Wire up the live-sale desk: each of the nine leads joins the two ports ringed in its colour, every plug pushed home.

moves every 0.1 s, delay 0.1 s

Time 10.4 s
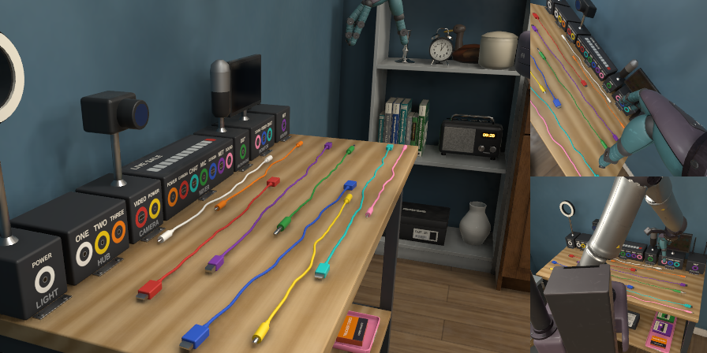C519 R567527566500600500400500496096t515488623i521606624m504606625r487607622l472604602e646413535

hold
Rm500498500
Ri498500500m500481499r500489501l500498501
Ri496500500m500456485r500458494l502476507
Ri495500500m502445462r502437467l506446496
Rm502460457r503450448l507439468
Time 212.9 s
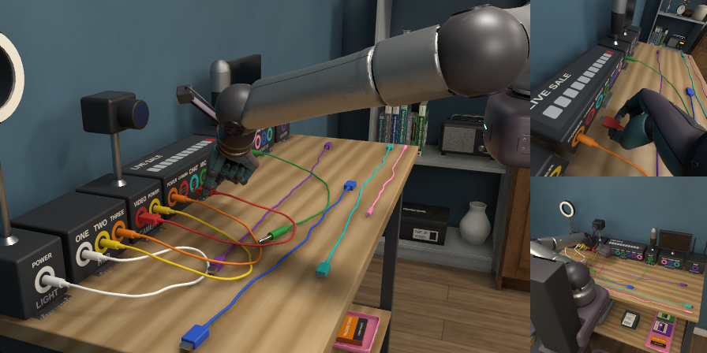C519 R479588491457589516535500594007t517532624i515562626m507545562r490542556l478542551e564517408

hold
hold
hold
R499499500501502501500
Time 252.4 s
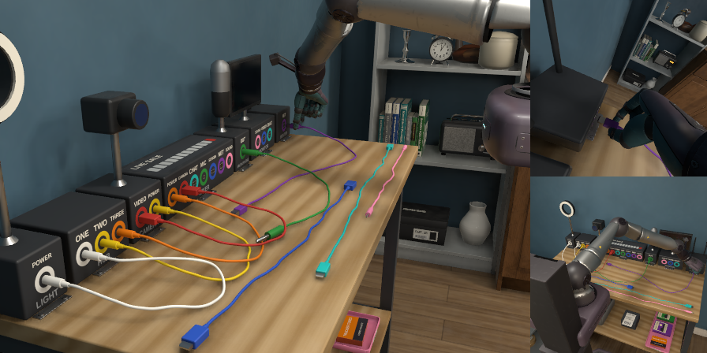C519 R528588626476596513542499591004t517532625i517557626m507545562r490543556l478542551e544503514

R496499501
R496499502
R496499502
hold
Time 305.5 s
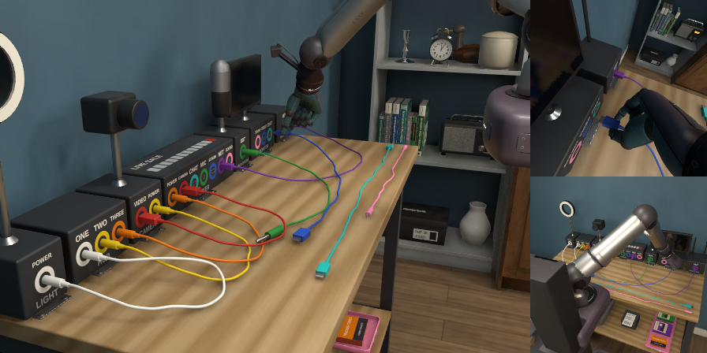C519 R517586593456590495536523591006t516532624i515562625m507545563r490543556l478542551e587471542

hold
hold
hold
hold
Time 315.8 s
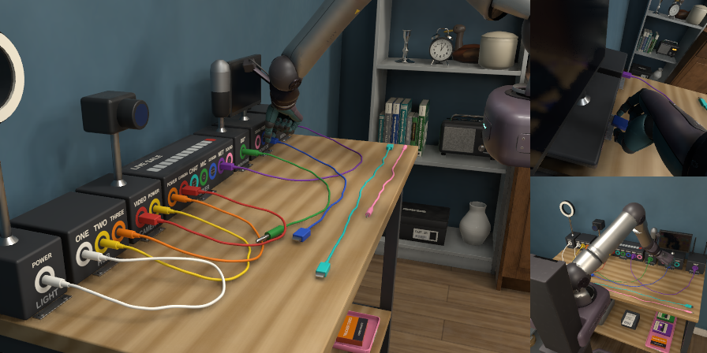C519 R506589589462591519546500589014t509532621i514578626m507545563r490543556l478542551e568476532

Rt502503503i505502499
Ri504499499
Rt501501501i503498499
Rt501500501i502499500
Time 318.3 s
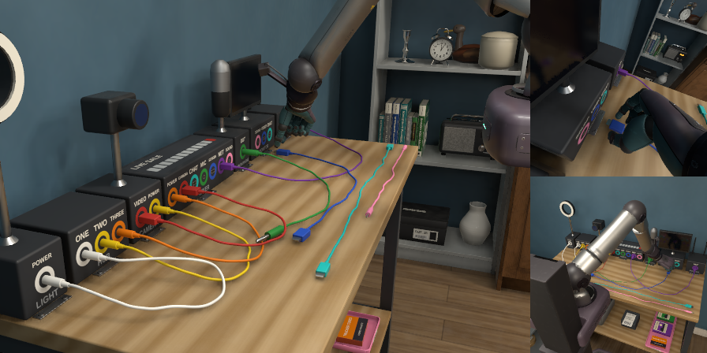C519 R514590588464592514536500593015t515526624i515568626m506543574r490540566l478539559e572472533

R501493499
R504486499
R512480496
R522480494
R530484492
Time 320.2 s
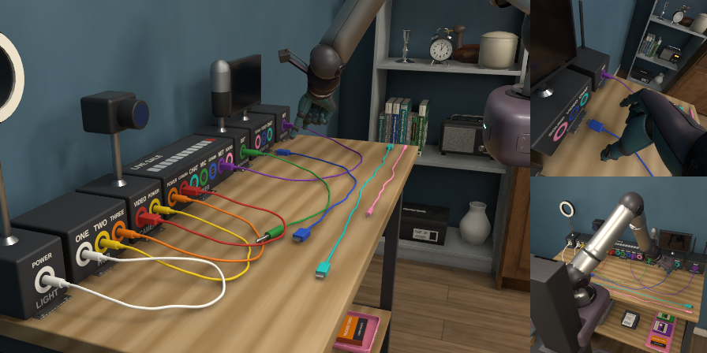C519 R526582585464592514536500593065t515493624i515601625m506543574r490540566l478539559e579462529

hold
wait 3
R500500500t500502501i500498501
R495504502498502497500t500515501i500483499
R490509504497504493500t500511501
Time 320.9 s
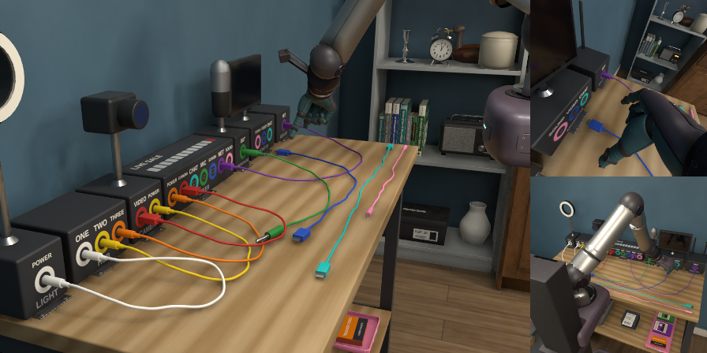C519 R526582585464592514536500593071t515488623i515606624m506543574r490540566l478539559e579462529

R488515504496505490500t500512501i500487495
R490520503495506489500i501487484
R494522501495506490500t500503497i501488485
R496521501495505491500t500505493i501490490
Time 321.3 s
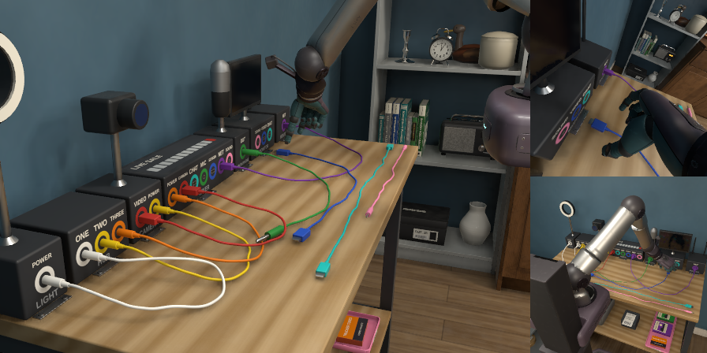C519 R523587586473596512541500591045t515503625i516583618m506543574r490540566l478539559e575467531

R499514500496503494500t500509486i501491497
R500507500t500511484i501488500
Rt501511488i501495500
Rt501510494i500495500
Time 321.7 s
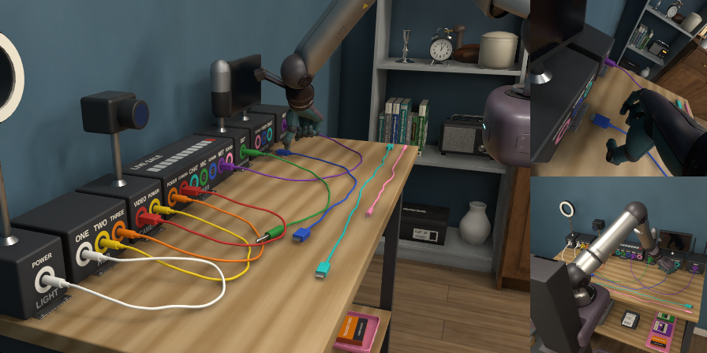C519 R522593586482598508545501589028t516513612i517569608m506543574r490540566l478539559e572473534

Rt501510498i500497500
Rt501510500
Rt501508500
Rt500499499i501496498
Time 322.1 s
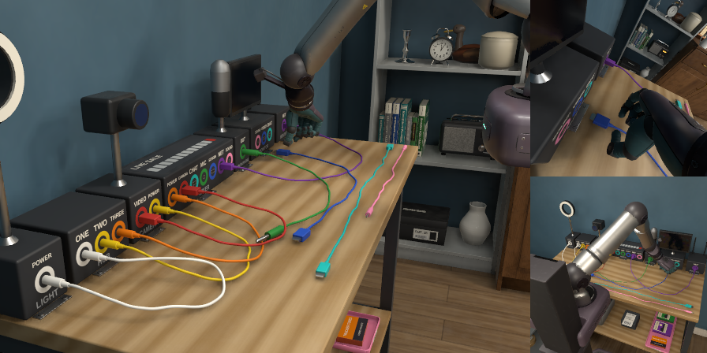C519 R522593586482598508545501589013t517526606i518564608m506543574r490540566l478539559e572474534

Rt501504497i502491496m500500498r500500498l501500498
R501501499t500501500i500499500m500500501r500499500l500500501
R500507500501500499500t500502501i499503502r500500501l500500501
R500515500501499499500t500501501r500500501
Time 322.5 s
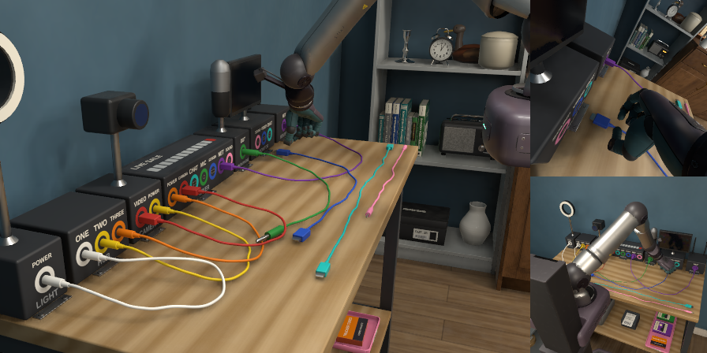C519 R522593586482598508545501589006t518530605i519558606m506543573r490540565l479539558e572474534

R499520501
R499521501
R498517501
R498512501
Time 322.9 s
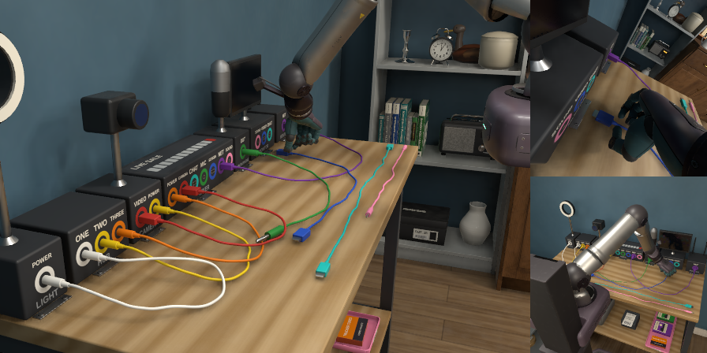C519 R522599587483598509544500590007t518532606i518563608m506543575r490540566l478539560e570478535

R499507500
hold
hold
hold
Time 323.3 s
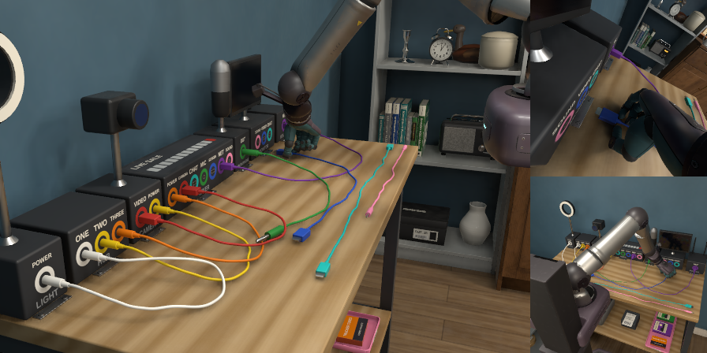C519 R521602587482598509544500590006t518532606i518562608m506543575r490540566l478539560e568481535

R500501500t500505500i501495500
R499501500
hold
Rt500498500i499500500
R501500499t501503498i501495497m500500498r500500499l500500499
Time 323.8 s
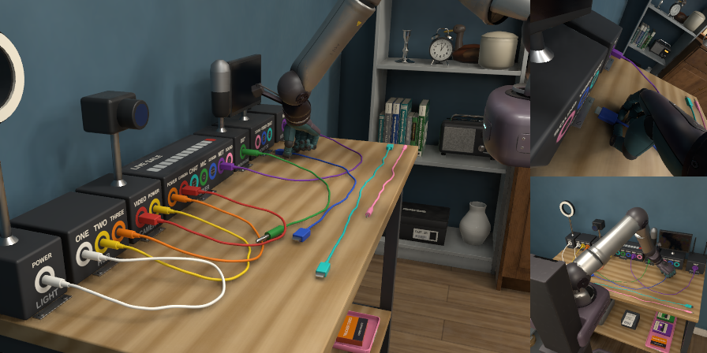C519 R521602587482598509544500590000t518536606i519558607m506543575r490540566l478539560e568481535

Rt501510495i502489494m500500497r500500497l501500497
Rt502515492i503486491m500500497
Rt501512494i502489494m500500497r500500497l501501497
R501498500t501507497i501493497m500500497r500500497l501500497
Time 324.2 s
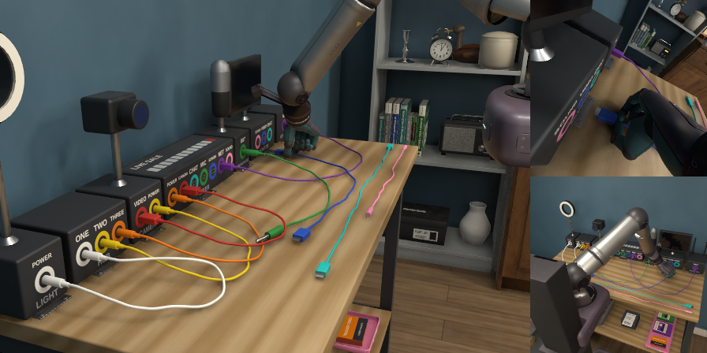C519 R521602587482598509544500590000t518539604i519554605m506543572r490540564l479539557e568481535

Rt500504499i500495499m500500497r500500497l500500498
R501496499t500505498i501495498m500500497r500500497l500500498
R500495499i501494498m500500497r500500497l500500498
R500492499t501506497m500500497l500501498
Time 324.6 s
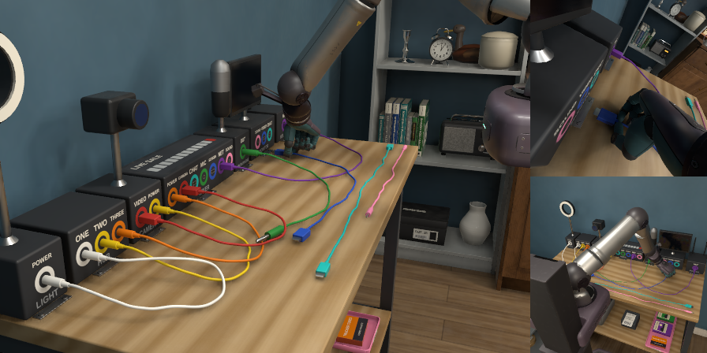C519 R521602587482598509544500590000t518538605i519554607m506543568r490540560l479540554e569481535

R500489500
R501485499501497500500t501507497i502493497m500500497r499501498l500501499
R502483498501495500500
R501482498500494500500
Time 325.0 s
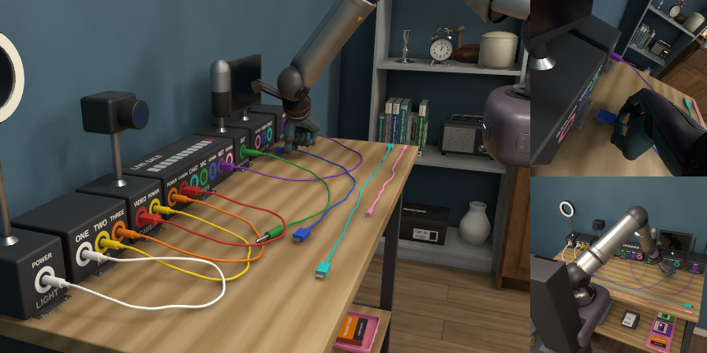C519 R521598587482598509544500590000t518538606i519554607m506543565r490540558l479541552e569478535

R499483499500494500500i500493496m500502499r500502499l500501499
R499488499500495500500
hold
hold
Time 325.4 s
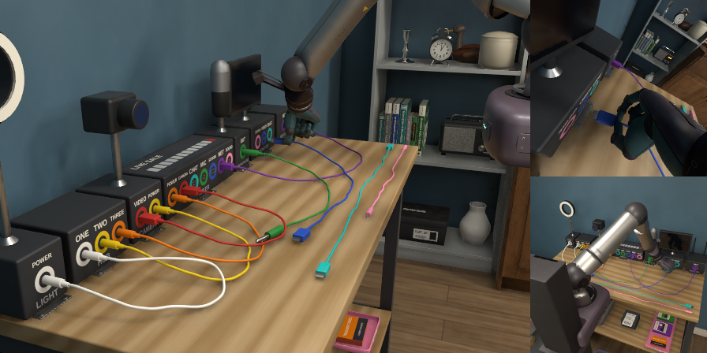C519 R520593587482598508537499593000t518538606i521553608m506545563r490542556l478542551e572474534

hold
R499499502500503500500
R496500503499506500500
R493500504499508500500
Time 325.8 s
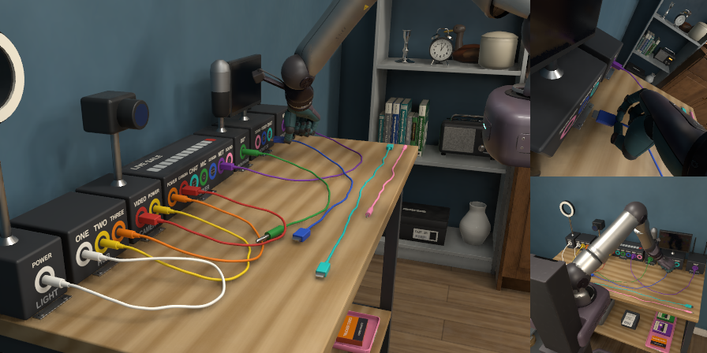C519 R520593587482598508538499593000t518538606i521553608m506545563r490542556l478542551e572474534

R492500504499508500500
R492499504500506500500
R494499503500504500500
hold
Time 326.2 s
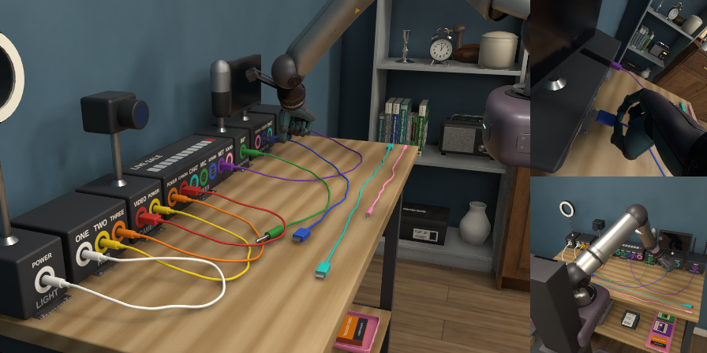C519 R517593589483598509545500589000t518538606i521553608m506545563r490542556l478542551e571477534

hold
R500499500
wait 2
R500500500501500503500
R500501500502500505500
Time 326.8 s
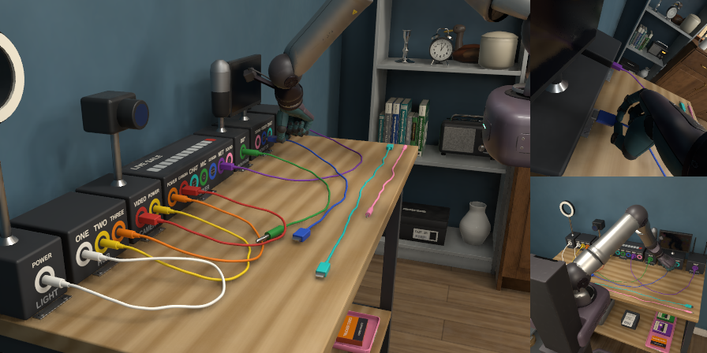C519 R517593589483598509546500589000t518538606i521553608m506545563r490542556l478542551e570478535

R500500500502500505500
R499500500
R497499500
R496499500
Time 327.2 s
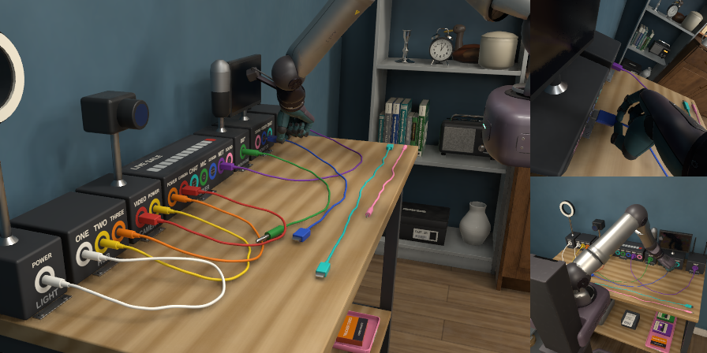C519 R516593589478597511546501589000t518538606i521553608m506545563r490542556l478542551e570477534

R496499500
R495499500
R494499500t501509495i500491495
R494499500t502511494i500490494
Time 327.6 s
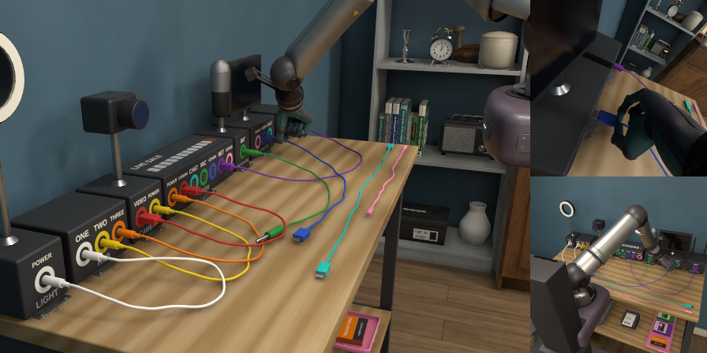C519 R515593590478597511546501589000t517538606i521553608m506545563r490542556l478542551e569478534

R494498500t503513493i501488493
Rt503514492i501487492
Rt504516490i502485490
hold
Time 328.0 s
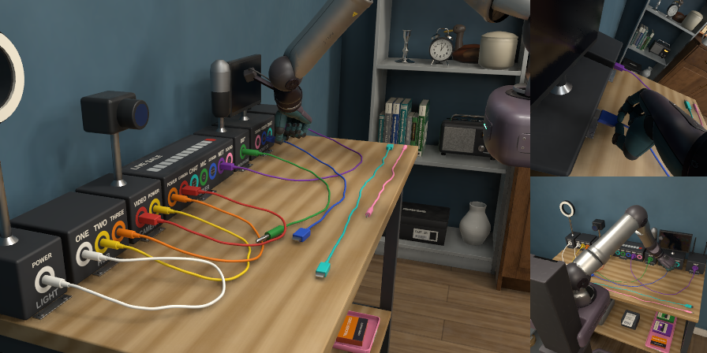C519 R515594590478597511547501588000t515539606i519553608m506545563r490542556l478542551e569478534

Rt505517490
hold
R497498501t505518489i504483489
R496497501t505518488i504483488
R494497501501500500500
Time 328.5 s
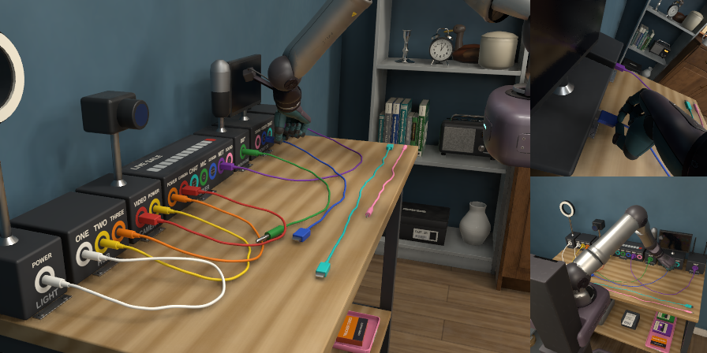C519 R514594590478597511547501588000t515539606i519553608m507545563r490542556l478542551e569479534

R493496500503500500500
R492497500
R492497500499500501500
R491497500497499501500
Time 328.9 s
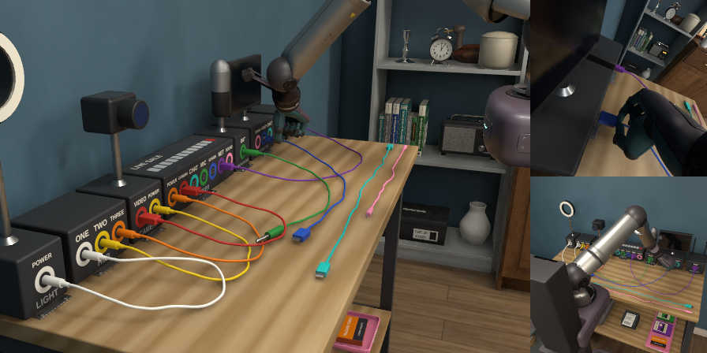C519 R514593590479597513547498588000t514539606i519553608m507545563r490542556l478542551e568479534

R490497500498499501500
R490497500
R490497500
hold
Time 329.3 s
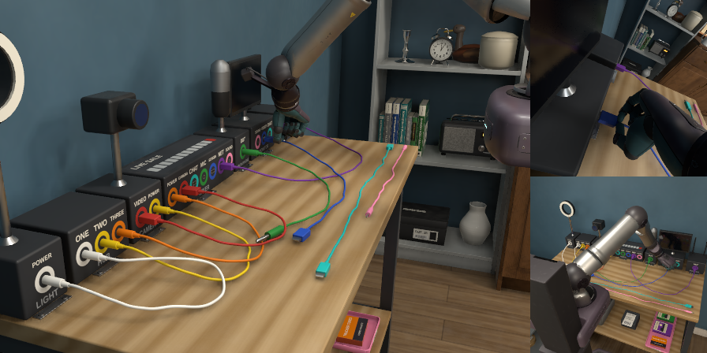C519 R513593590479597511547501588000t514539606i519554608m507545563r490542556l478542551e569479534

hold
R489497501
R488496501501499501500
R486496500502499500500
R488497500503499499500
R487497499500499501500
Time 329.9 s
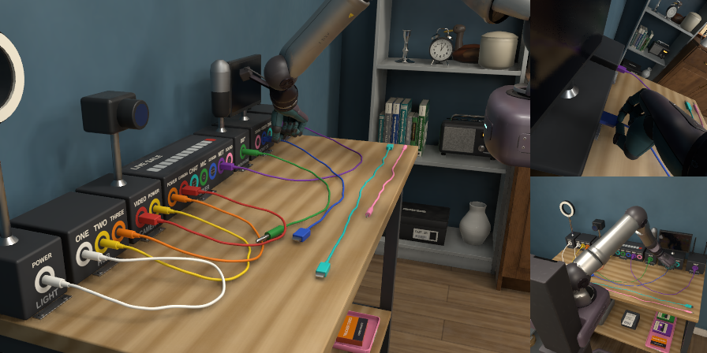C519 R512593590479597512548499588000t514539606i519554608m507545563r490542556l478542551e568480534

R485497499496499503500
R484497499497499503500
R484497499500499501500
R488497499
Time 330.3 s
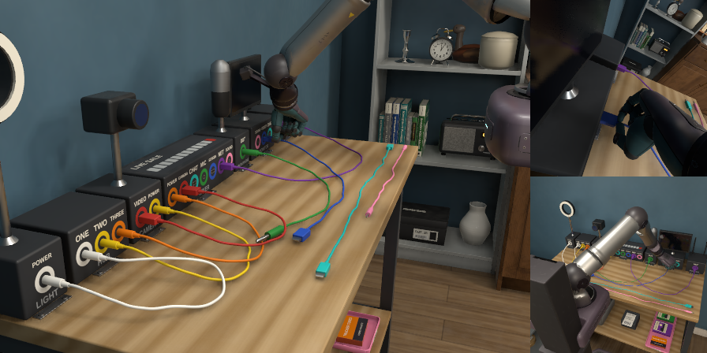C519 R512593590478597510548502588000t514540606i519554608m507545563r490542556l478542551e569480535

R492497499
R494497499
hold
R493498499
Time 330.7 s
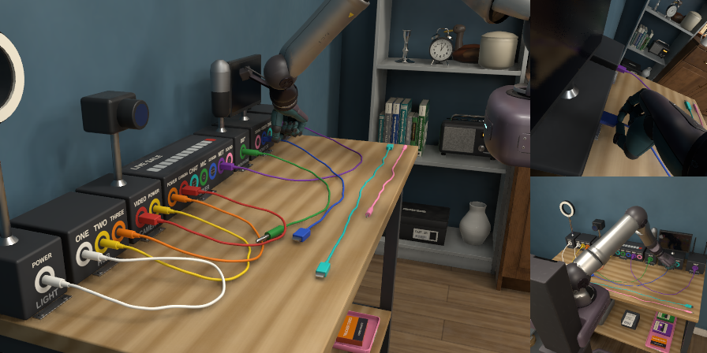C519 R512593590479597511548500588000t514540606i519554608m507545563r490542556l478542551e568480534

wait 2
R496498499t505515490i503484490m500500501
R499499500t504505497i501496496m500498503r500498502l501499503
R501499500t503491500i499509499m500499506r500498507l501498507
R502498500500498501500t502486501i498514500m500498508r500498509l500498505
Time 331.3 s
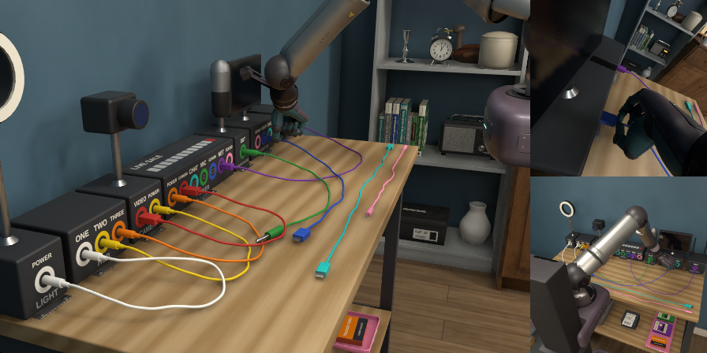C519 R512593590478597511547501588000t515539606i519555608m507544565r490541558l479541553e568479534

R504491496500496500500t502484501i498514500m500500505
R505482488500492500500t502487501m500500506r500501503l500500502
R509476472500486499500t501496500i500502500r500500501
R513474456500481499500t500501500i500499501
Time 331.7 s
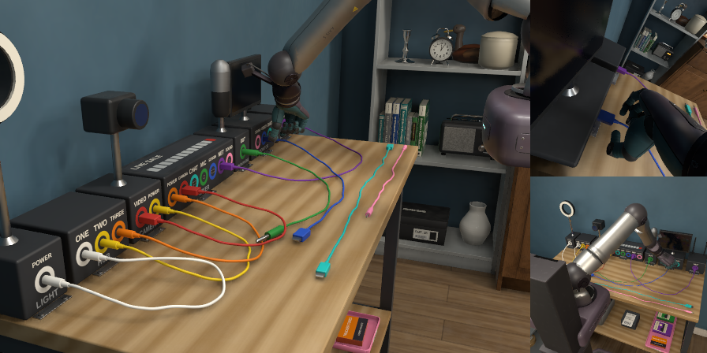C519 R513590588478597510542501591019t517523607i517570607m507543573r490540566l478540558e570476534

R514479439500476499500t500503500l500500501
R512486427500473499500i500499500
R509492419500471499500
R507495417499470499500
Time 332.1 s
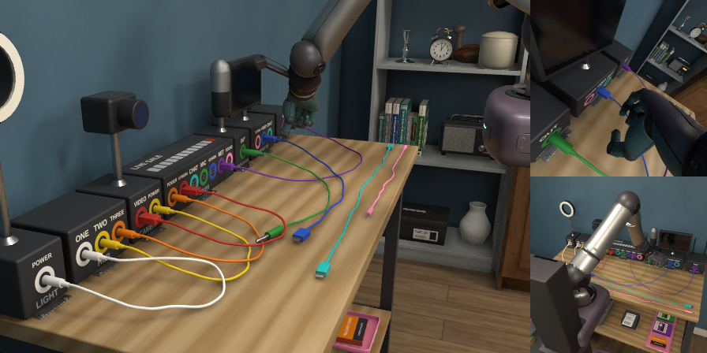C519 R517583568477597504516500599016t517525607i517568608m507543575r490540566l478540559e575462526

R506497416499470499500
R506499416499471499500
R506500416500471499500e502489486
R506500416500471500500
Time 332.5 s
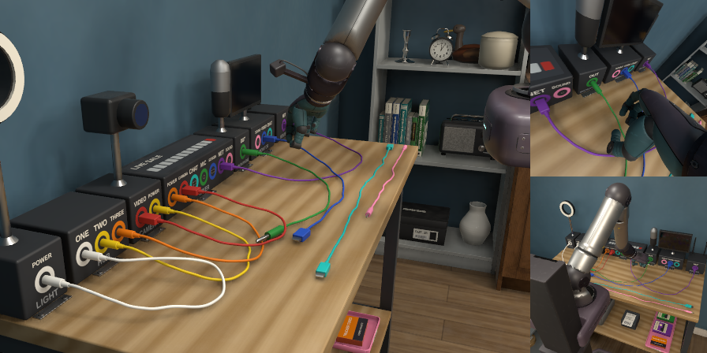C519 R519582539478598496481500598016t517525607i517568608m507543575r490540566l478540559e576454517

R506499417500470500500
R506500417500470500500
R506503417500470499500
R505505417500470499500e483506489
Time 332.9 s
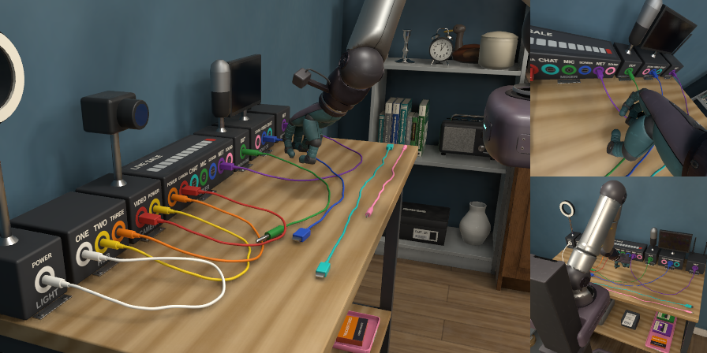C519 R520582515481598490453500588016t517525607i517568608m507543575r490540566l478540559e575451513

R505509418500471499500
R505512421500471500500
R505515430500475500500
R505517443500478500500
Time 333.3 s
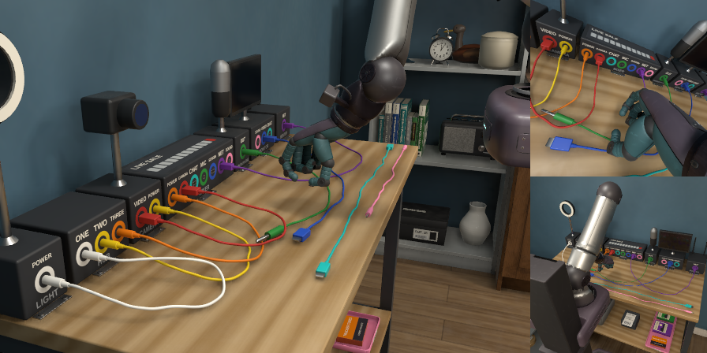C519 R522586484487598485424500564016t517525607i517568608m507543575r490540566l478540559e568454508

R504518460500484500500
R503517476500488500500
R502512488
R501506496
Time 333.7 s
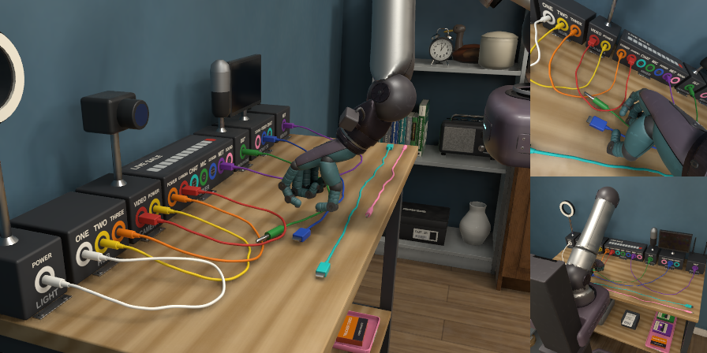C519 R523592471490598483413500549016t517525607i517568608m507543575r490540566l478540559e559462505

R501502499
hold
hold
R501507500t500504500i501495500
R501515499499500500500
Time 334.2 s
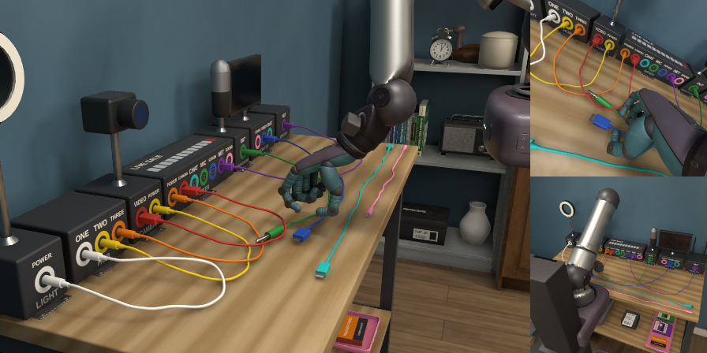C519 R523593470490598483412500548016t517525607i517568608m507543575r490540566l478540559e558464506

R500521499
R500521499t500502500i500498500e486526508
R500517498t500502500
R500513498t500499500
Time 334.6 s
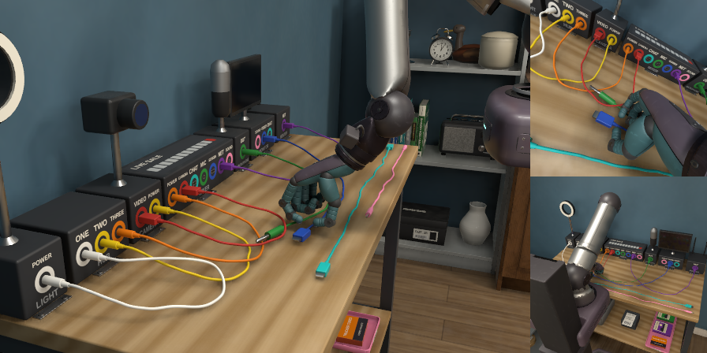C519 R523599469491598482412500548009t517529607i518563608m507543575r490540566l478540559e554470507

Rt500502498i501495498m500500498r500501499l501500500
Rt500501500i500499500m499500500r500501500l501499501
Rt500504499i500497499m500500499r500500499l501500500
R502501500t500500501i499502501m500500501r500500501
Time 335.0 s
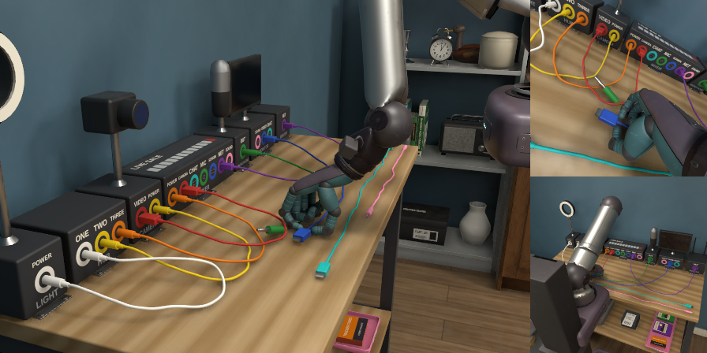C519 R522602469490598482412500548006t517531606i518561607m506543573r490540565l479539559e552474508

Rt500500501
Ri499503501
hold
Rt500498501
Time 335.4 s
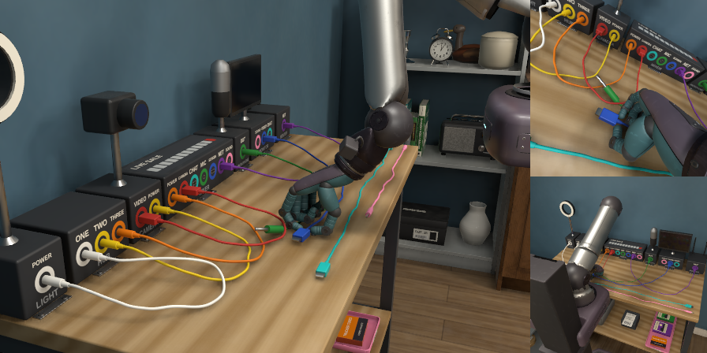C519 R522602469490598482412500548005t517533606i518562607m506543574r490540566l479540559e551474508

hold
hold
Rt500498502
Rt500497502i499502501
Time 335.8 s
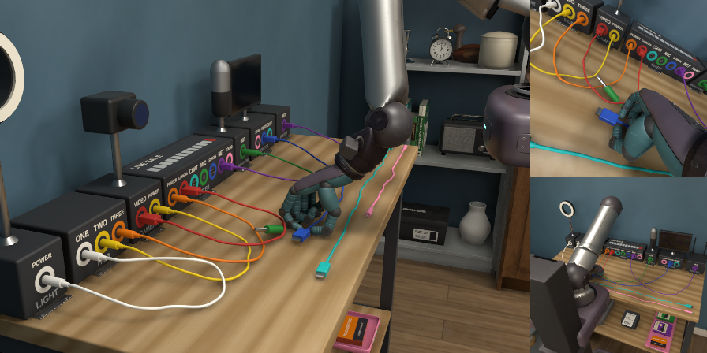C519 R522602469490598482412500548006t518532606i518562607m506543574r490540566l479540559e551474508

hold
hold
Ri500502501
hold
